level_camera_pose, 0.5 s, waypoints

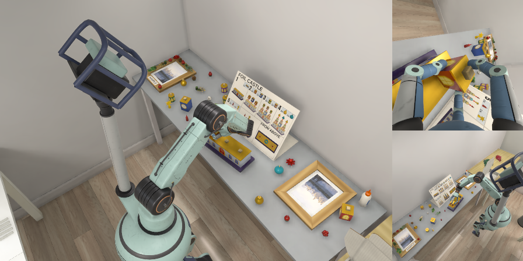R -46 1341 1175, -63 56 54, 33 -44 83, 48, tips 0 -32 146, 26 15 146, -29 19 147. Base. Camera 1474, -8 75 65, 99 10 0
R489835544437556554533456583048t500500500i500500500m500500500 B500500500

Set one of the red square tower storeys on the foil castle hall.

R488838544437556554533456584033t499518493i481491492m521481489
